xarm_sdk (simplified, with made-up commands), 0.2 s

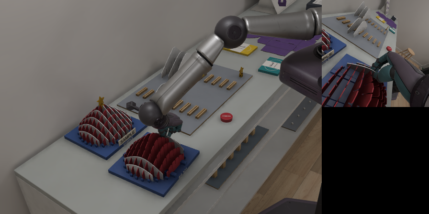R 332 506 89, 16 -1 -99, 42 -90 8, 0, tips 15 39 124, 24 53 126, 6 54 125, -10 41 60, -21 40 55. Base. Camera -657 1034 997, 73 -38 -57, -51 -86 -7
arm.set_servo_cartesian([331.6, 505.7, 89.0, 175.6, -7.8, 25.8])
arm.set_gripper_position(0)
arm.move_thumb(15.1, 39.0, 124.4)
arm.move_index(24.3, 53.4, 125.6)
arm.move_middle(6.5, 53.8, 125.0)
arm.move_ring(-9.6, 41.2, 60.4)
arm.move_little(-21.3, 40.2, 54.8)
base.move(0.0, 0.0, 0.0)

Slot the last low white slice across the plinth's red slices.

arm.set_servo_cartesian([331.8, 505.7, 89.2, 175.6, -7.8, 25.8])
arm.set_gripper_position(35)
arm.move_thumb(15.1, 36.0, 124.4)
arm.move_index(24.3, 56.4, 125.6)
arm.move_middle(6.5, 56.7, 125.0)
arm.move_ring(-9.7, 40.9, 60.6)
arm.move_little(-21.0, 40.2, 54.7)
base.move(-0.1, 0.1, 0.0)
